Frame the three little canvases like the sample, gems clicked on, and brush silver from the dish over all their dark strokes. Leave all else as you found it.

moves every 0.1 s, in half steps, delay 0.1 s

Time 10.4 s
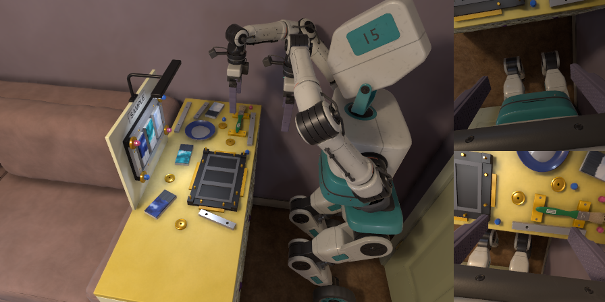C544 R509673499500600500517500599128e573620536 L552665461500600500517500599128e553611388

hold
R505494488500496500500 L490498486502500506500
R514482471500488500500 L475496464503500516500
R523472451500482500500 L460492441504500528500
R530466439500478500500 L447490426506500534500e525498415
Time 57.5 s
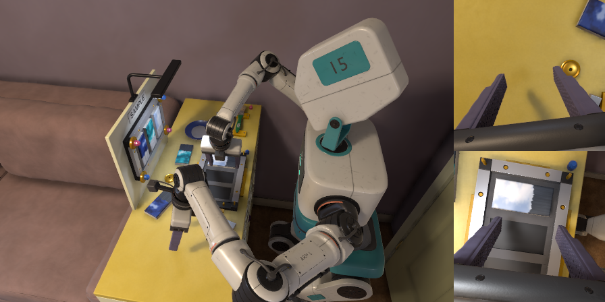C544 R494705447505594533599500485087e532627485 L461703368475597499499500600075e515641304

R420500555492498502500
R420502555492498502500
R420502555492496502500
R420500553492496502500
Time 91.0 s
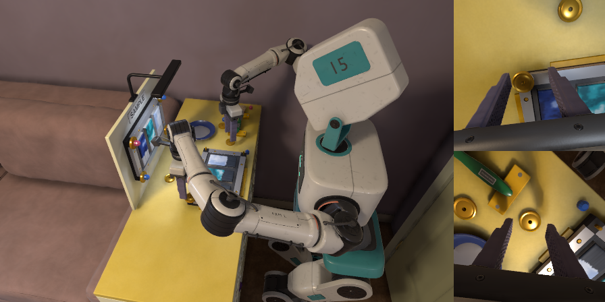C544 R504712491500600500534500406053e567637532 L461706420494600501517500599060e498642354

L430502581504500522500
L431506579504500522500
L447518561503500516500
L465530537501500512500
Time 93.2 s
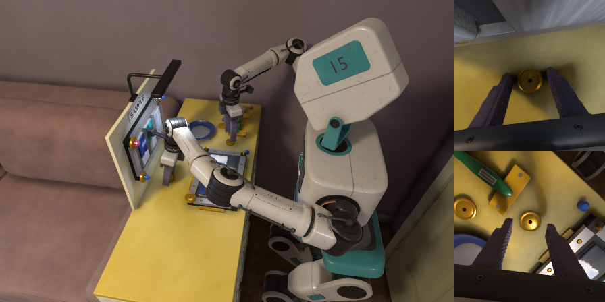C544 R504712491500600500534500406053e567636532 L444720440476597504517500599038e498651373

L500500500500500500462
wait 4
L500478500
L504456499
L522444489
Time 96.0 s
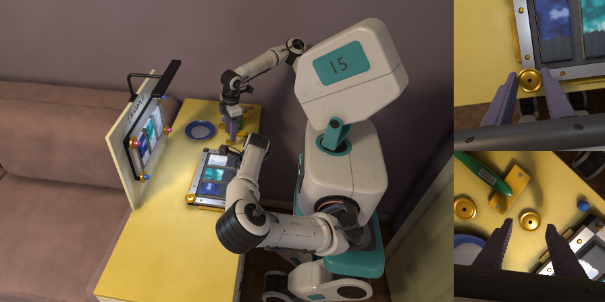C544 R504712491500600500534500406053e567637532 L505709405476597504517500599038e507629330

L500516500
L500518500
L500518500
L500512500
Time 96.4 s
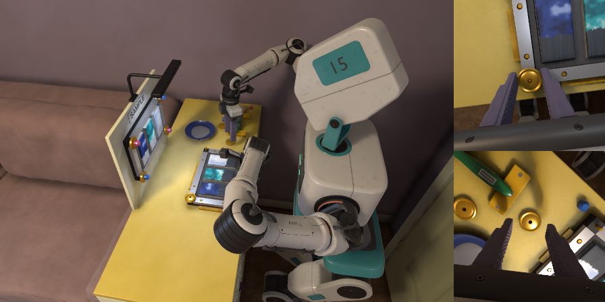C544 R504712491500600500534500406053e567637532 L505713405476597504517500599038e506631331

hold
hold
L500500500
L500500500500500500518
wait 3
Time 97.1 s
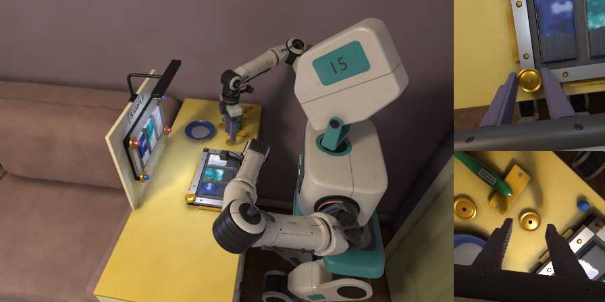C544 R504712491500600500534500406053e567637532 L505714405476597504517500599038e506631331

hold
hold
L500498500
L500480500
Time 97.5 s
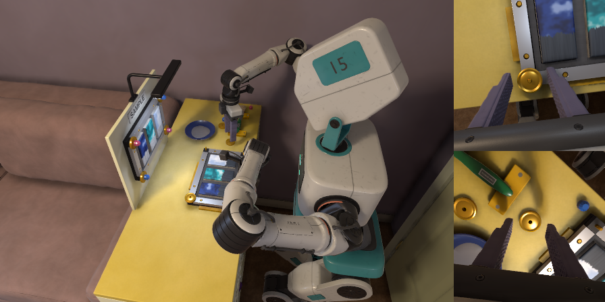C544 R504712491500600500534500406053e567637532 L505714405476597504517500599056e506631331

L500466500
L500476500
hold
hold
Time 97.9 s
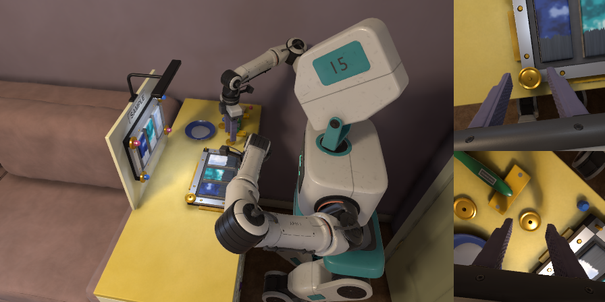C544 R504712491500600500534500406053e567637532 L505709405476597504517500599056e507629330

hold
L486488479
L472478454e518506442
L459482433e525516422
L452490420e528530412
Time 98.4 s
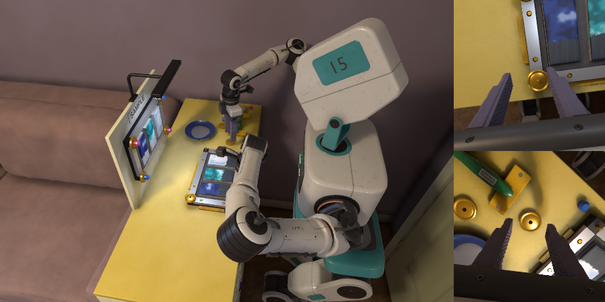C544 R504712491500600500534500406053e567636532 L501706398476597504517500599056e510632319

L448494415e531538414
L445496414e535540421
L445496414e538538430
L445494414e538536439
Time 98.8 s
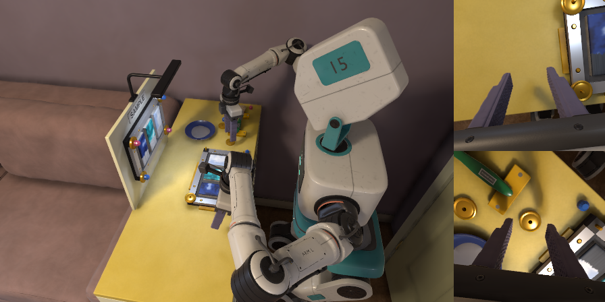C544 R504712491500600500534500406053e567637532 L489705380476597505517499599056e518641300

L447494413498500501500e537536447
L450496417e535532456
L457496431
L466496449
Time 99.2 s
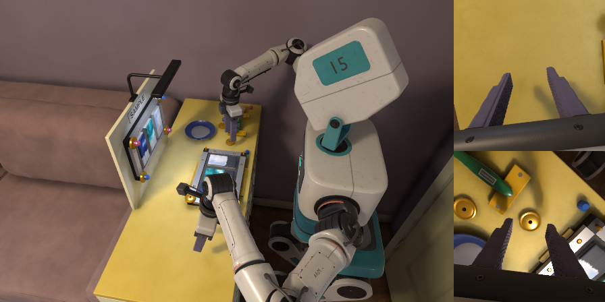C544 R504712491500600500534500406053e567637532 L477703361477597505517499598056e525648290

L484498473
L496498493
hold
hold
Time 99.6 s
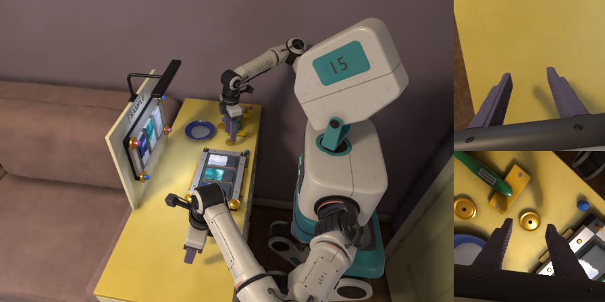C544 R504712491500600500534500406053e567637532 L474703356476597504517500598056e527649289

R499526498
R501548496e488530510
R501544498e488532510
R500526500
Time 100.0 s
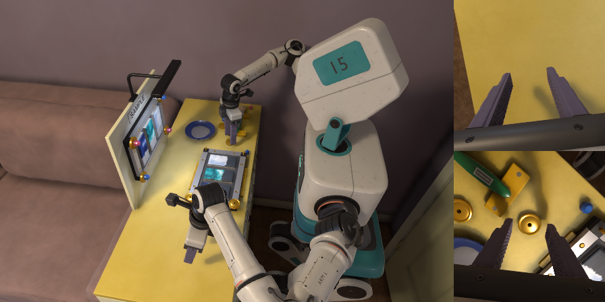C544 R504718491500600500534500406053e565641533 L474703356476597504517500599056e526649289

R500512500
hold
hold
hold
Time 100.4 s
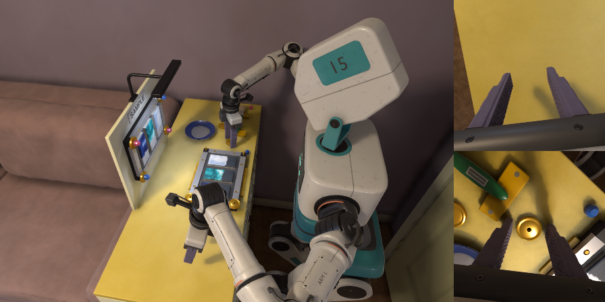C544 R504721491500600500534500406053e565642534 L474703356476597504517500599056e526649289

R500498500500500500460
R500498500500500500460
R500500500500500500460
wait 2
R500500500500500500461
hold
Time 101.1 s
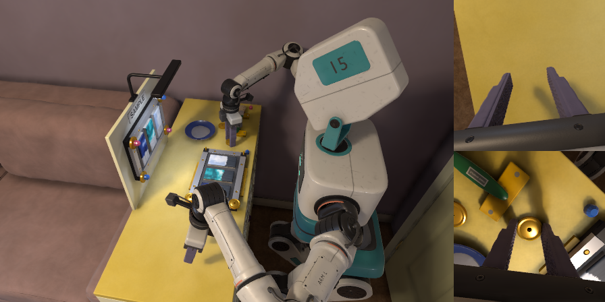C544 R504721491500600500534500406038e565642534 L474703356476597504517500599056e526649289

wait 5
R500478500
R501456498
R508448483
R518452468
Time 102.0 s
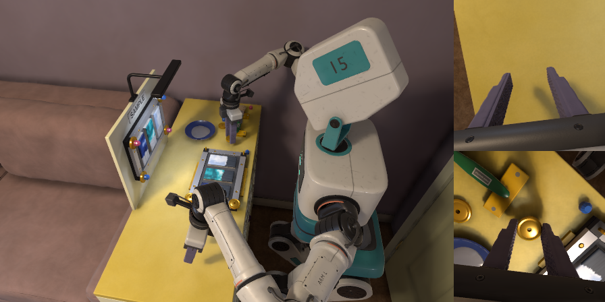C544 R505713490499600500534500406038e566639533 L474703356476597504517500599056e526649289

R529466450
R537484435
R539496428e487474479
R538500430e487474477
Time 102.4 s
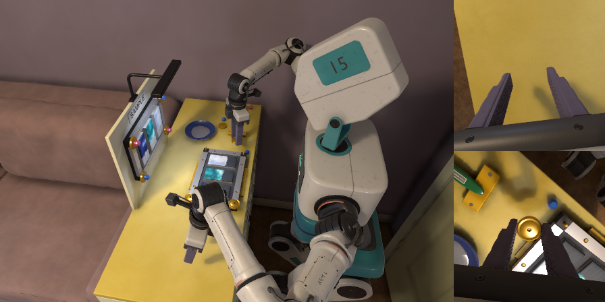C544 R512708476499600501534501406038e565634529 L474703356476597504517500599056e526649289

R531502443e486480481
R523504458
R512504478
hold
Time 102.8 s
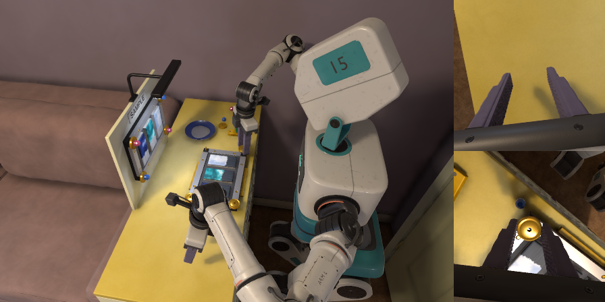C544 R517709467500600501534501406038e562631526 L474703356476597504517500599056e526649289

hold
hold
R501506502
R501512502
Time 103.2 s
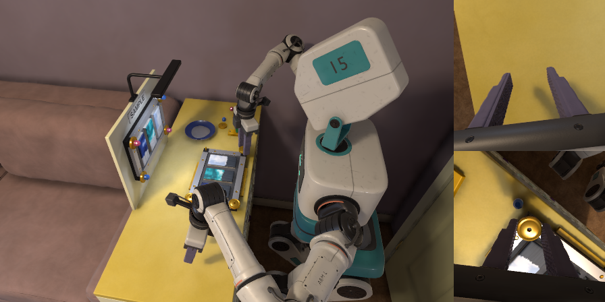C544 R517709467500600500534500406038e562631526 L474703356476597504517500599056e526649289

R501514502
R498514501
R498518501
R500520500
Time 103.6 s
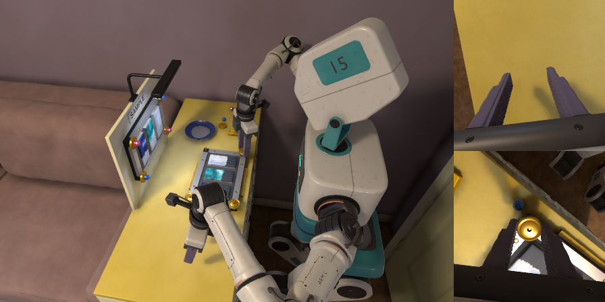C544 R517712467500600500534500406038e561632527 L474703356476597504517500599056e526649289

R500514500
hold
hold
R500500500500500500515
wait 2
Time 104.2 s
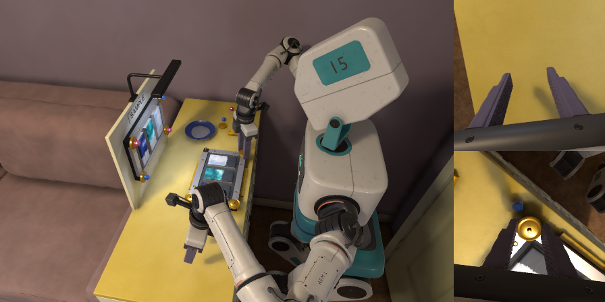C544 R517714467500600500534500406038e560633527 L474703356476597504517500599056e526649289

hold
hold
hold
R500480500
R497464505
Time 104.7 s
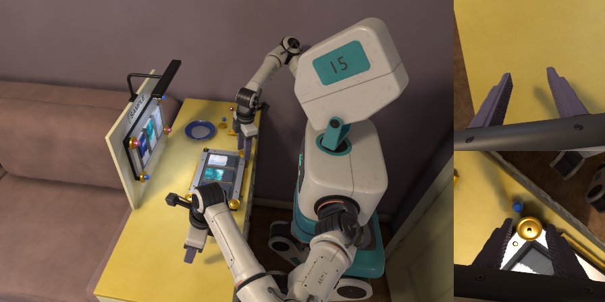C544 R517714467500600500534500406053e561632527 L474703356476597504517500599056e526649289

R488464531500496500500
R476474559500490500500
R465488579500488500500e529520527
R461498589500488500500e526522524
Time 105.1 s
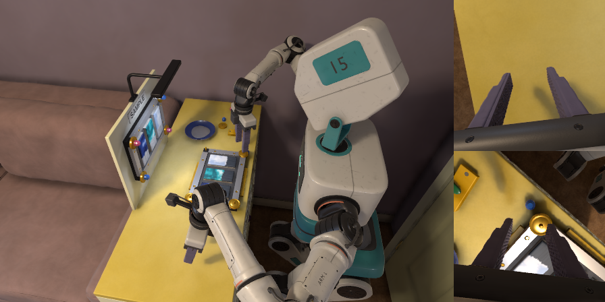C544 R513707476499600500539500408053e566635531 L474703356476597504517500599056e526649289

R463500592502488499500
R463500592502486499500
R462500590502486499500
R462502590502488501500
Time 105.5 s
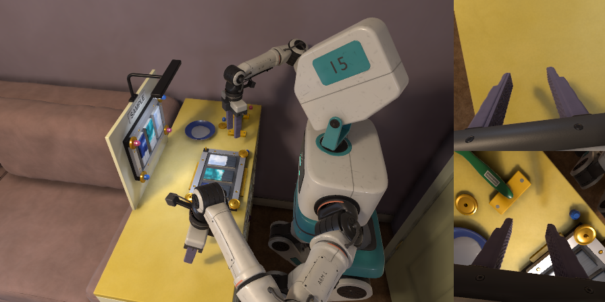C544 R505707496500600499548499412053e570641535 L474703356476597504517500599056e526649289

R460502591502488501500
R463506586502488499500
R472518567502490499500e494508500
R481528543502492501500e496508501
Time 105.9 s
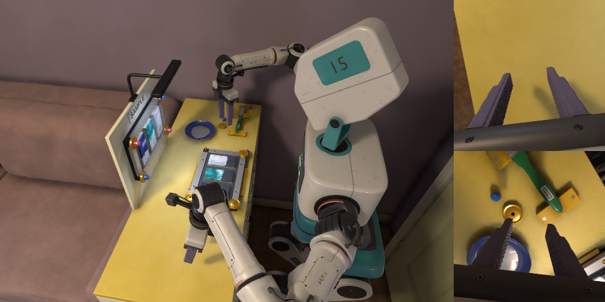C544 R497708516501600499555499417053e569644536 L474703356476597504517500599056e526649289

R489518520e499506502
R497508505e501502502
hold
hold
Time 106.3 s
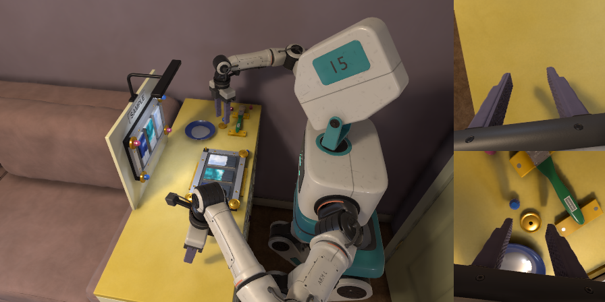C544 R496712520500600500558500418053e569645537 L474703356476597504517500599056e526649289

hold
hold
R499524496
R500548494
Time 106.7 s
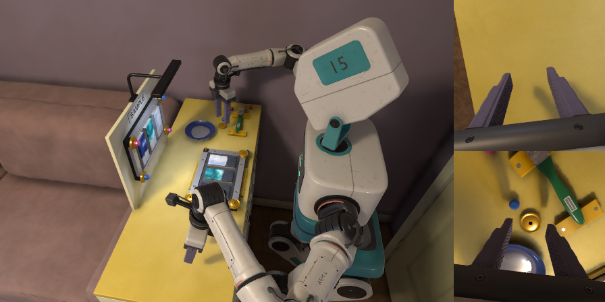C544 R496714519500600501557501418053e569645537 L474703356476597504517500599056e526649289

R501544496
R500526500
R500512500
hold
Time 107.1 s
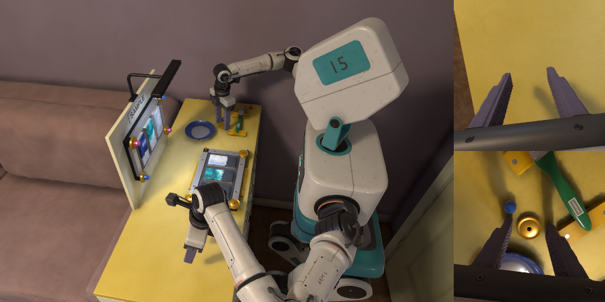C544 R496721519500600501557501418053e568648537 L474703356476597504517500599056e526649289

hold
hold
R500498500498500501460
R500498500498500501460
R500500500500500500460
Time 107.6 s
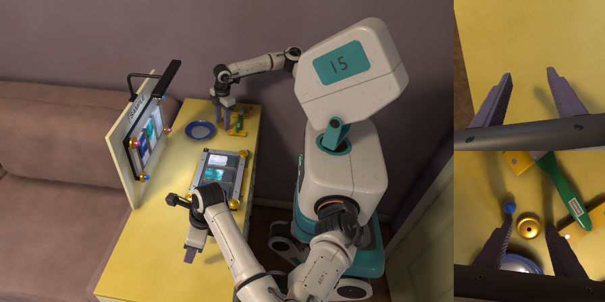C544 R496720519500600500557500418053e569648538 L474703356476597504517500599056e526649289

hold
hold
R500500500500500500461
hold
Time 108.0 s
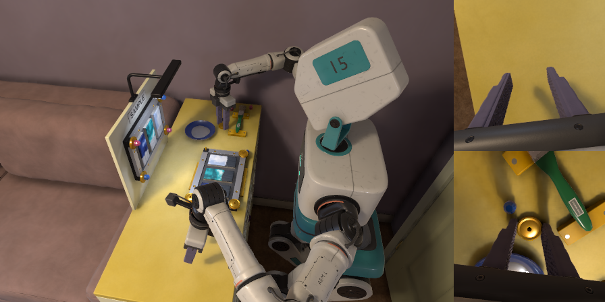C544 R496720519500600500557500418039e569648537 L474703356476597504517500599056e526649289

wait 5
R500478500
R499456496
R490444474500492500500
R481446449500484500500e472466475
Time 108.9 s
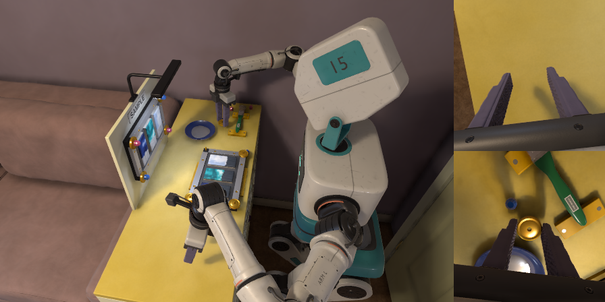C544 R495712517499600500559500420039e568645536 L474703356476597504517500599056e526649289

R474466424502476499500
R469488409500470500500
R465500402500466500500
R464500400498466501500
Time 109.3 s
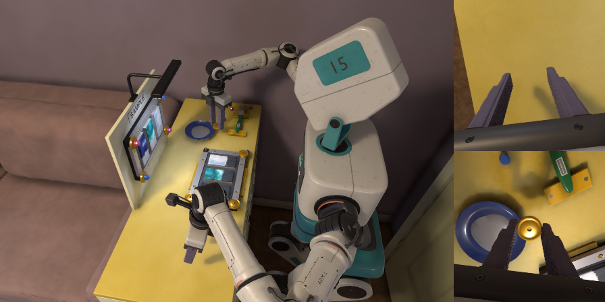C544 R488708498500600501576501434039e556640528 L474703356476597504517500599056e526649289

R464500400498468501500e443486448
R465502404498470501500
R472502421500474500500
R481502441500480500500
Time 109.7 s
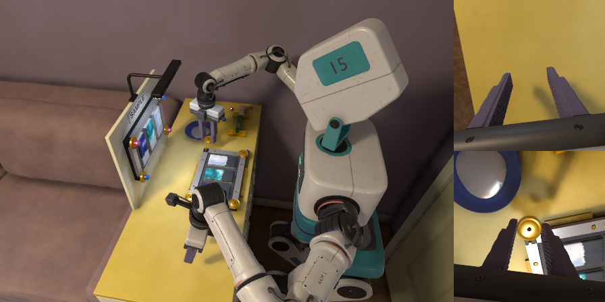C544 R480708477500600501589500454039e544638517 L474703356476597504517500599056e526649289

R489502470 L500500500
hold
R500500500498500501500
hold
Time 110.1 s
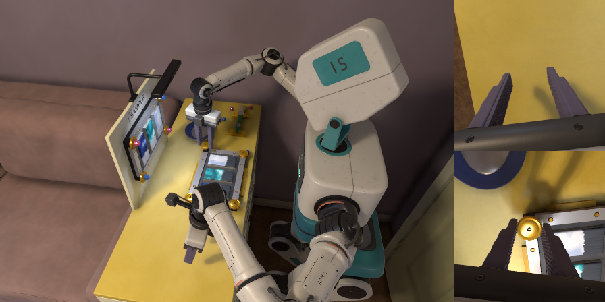C544 R479708473500600500591500458039e542638514 L474703356476597504517500599056e526649289

R501502502
R501508502
R501514502
R500516500
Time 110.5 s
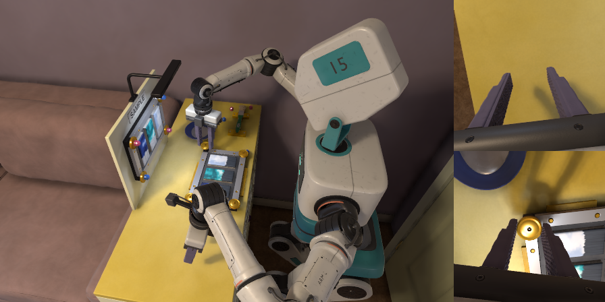C544 R479710474500600500591500458039e542639515 L474703356476597504517500599056e526649289

R500514500
R500518500
R500520500
R500512500
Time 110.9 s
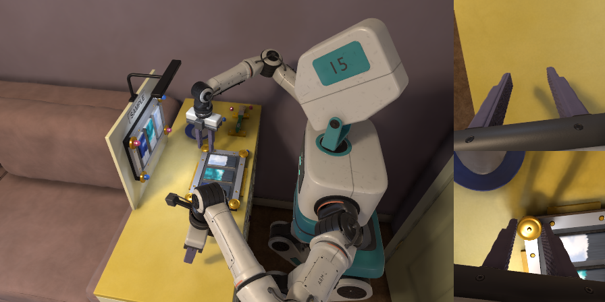C544 R479714473500600500591500458039e541641515 L474703356476597504517500599056e526649289

R500504500
hold
hold
R500502500500500500517
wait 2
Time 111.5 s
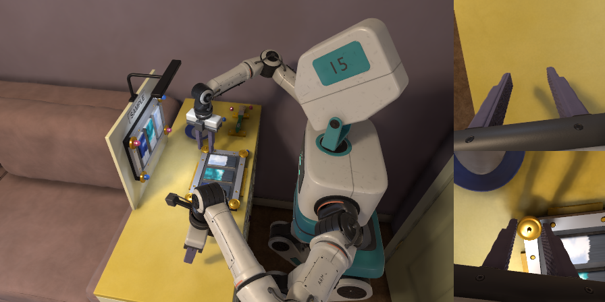C544 R479714473500600500591500458041e541641515 L474703356476597504517500599056e526649289

hold
R500488500
R500470500
R500468500
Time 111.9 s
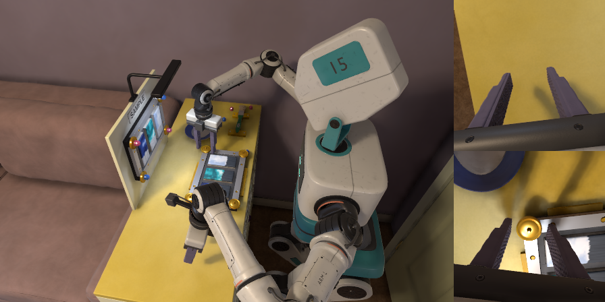C544 R479713474500600500591500458056e541640515 L474703356476597504517500599056e526649289

R500484500
hold
R500500500
hold
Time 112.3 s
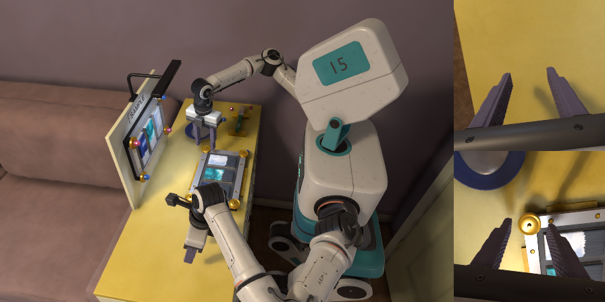C544 R479709473500600500591500458056e542639515 L474703356476597504517500599056e526649289

R504494513502502499482 L497500488
R511482538504504499500e518486511 L495500468
R519480565507508496500 L494500458
R528488588509512495500 L494500458
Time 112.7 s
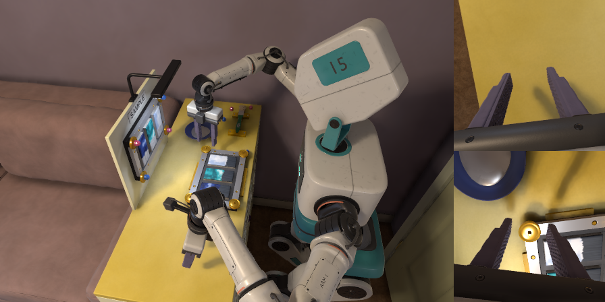C544 R481706481501600503589500455049e545637518 L473703350476597504517500599056e529652286

R532500603511514495500 L495500468
R533500605513514494500
R533500605512514492500
R533500605512512492500e533502526
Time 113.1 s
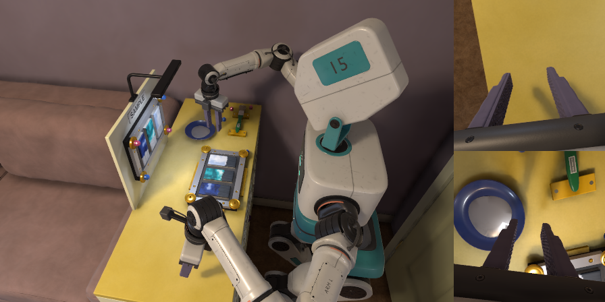C544 R489706504506599511584500445038e554639526 L472703346476597504517500598056e531653284

R533500605512512492500e532500522 L500500500
R532500603510514493500
R529510590510512493500
R521524563508508493500
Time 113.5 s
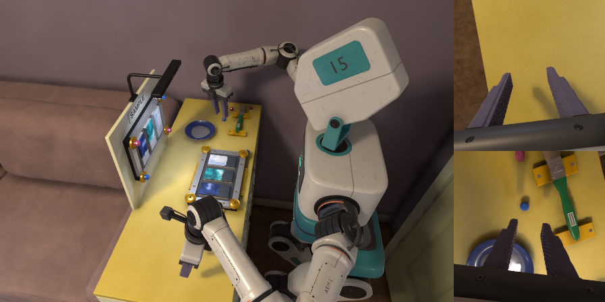C544 R496707526513598517578500437038e561641531 L472703346476597504517500598056e531653284

R512526534505504496500
R504512513502502499500
hold
hold
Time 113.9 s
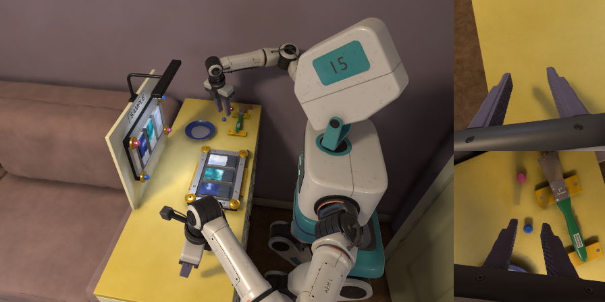C544 R498710531515597519577500436038e562642532 L472703346476597504517500599056e531653284

hold
hold
R499526498
R499550498
R501544502
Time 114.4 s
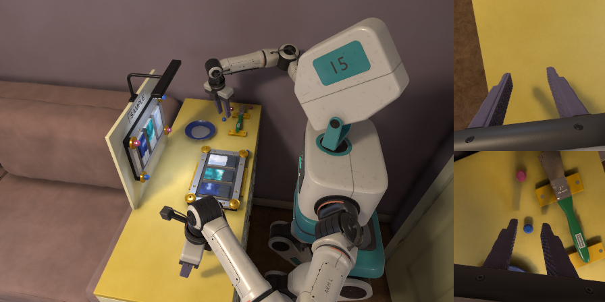C544 R498716531515597519577500436038e561644533 L472703346476597504517500599056e531653284

R500526500
R499512498
hold
hold
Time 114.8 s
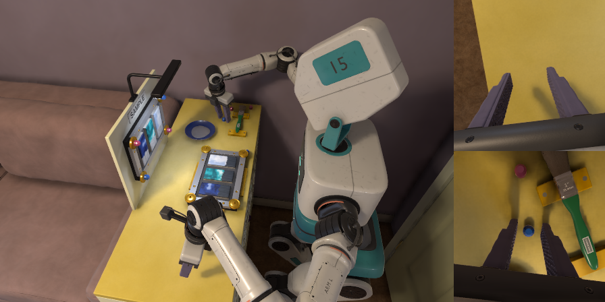C544 R498720531515597519577500436038e561646533 L472703346476597504517500599056e531653284

hold
R500498500500500500462
hold
R500500500
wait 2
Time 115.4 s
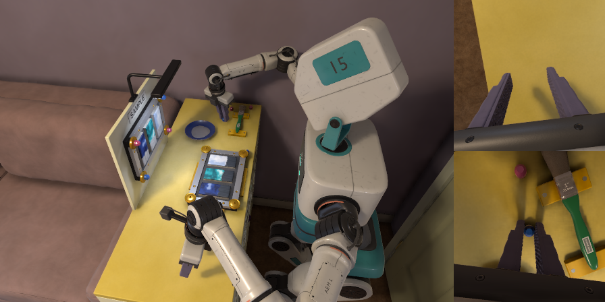C544 R498719531515597519577500436016e561646533 L472703346476597504517500599056e531653284

hold
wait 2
R500480500
R499456496e502478491
R491440478
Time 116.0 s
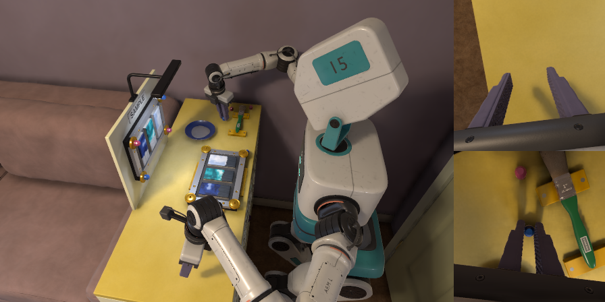C544 R498715530515597518577500436016e561643532 L472703346476597504517500599056e531653284

R486438454
R478458427
R471482408
R468496399
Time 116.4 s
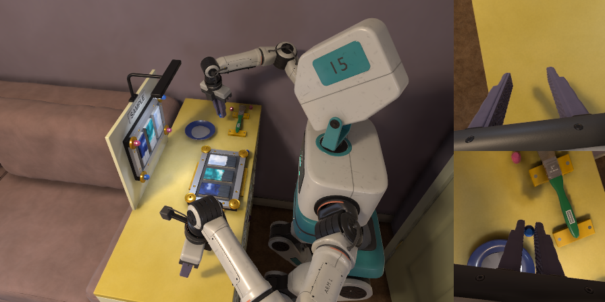C544 R493705516515597519577501436016e554638526 L472703346476597504517500599056e531653284

R468500397e450484450
R468502399e451486446
R468502399e452492443
R468502399e453496439
